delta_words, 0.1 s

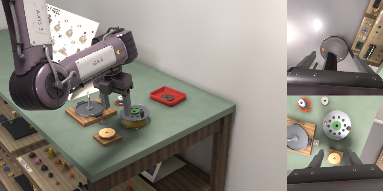R -89 535 973, 8 99 12, 86 -1 -51, 66. L -658 433 771, 0 100 0, 64 0 77, 110. Base. Camera 623, -1 45 89, 100 2 0

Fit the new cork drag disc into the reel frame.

R left 24 down 9 near 31 tipnear 2 ccw 3 tipleft 1 L right 0 tipaway 0 B500500500
